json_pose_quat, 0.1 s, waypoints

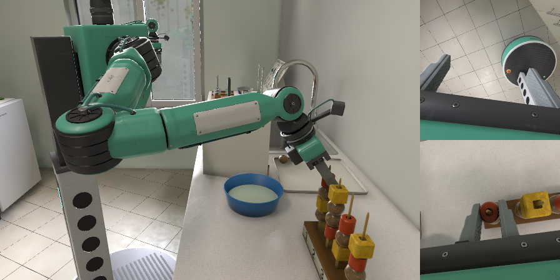R 311 -741 1091, 47 -34 -82, -58 -81 1, 24. L 442 515 1217, 0 0 -100, 0 -100 0, 110. Base. Camera -229 -1082 1409, 51 78 -36, 84 -55 -1
{"right": {"position": [0.311, -0.741, 1.091], "rotation": [0.094, 0.908, -0.289, 0.287], "gripper": 0.024}, "left": {"position": [0.442, 0.515, 1.217], "rotation": [0.001, 1.000, 0.000, -0.001], "gripper": 0.110}, "base": [0.000, 0.000, 0.000]}

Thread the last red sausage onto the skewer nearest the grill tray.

{"right": {"position": [0.311, -0.741, 1.088], "rotation": [0.094, 0.910, -0.289, 0.283], "gripper": 0.036}, "left": {"position": [0.442, 0.514, 1.217], "rotation": [0.000, 1.000, 0.000, 0.000]}, "base": [0.000, 0.000, -0.001]}
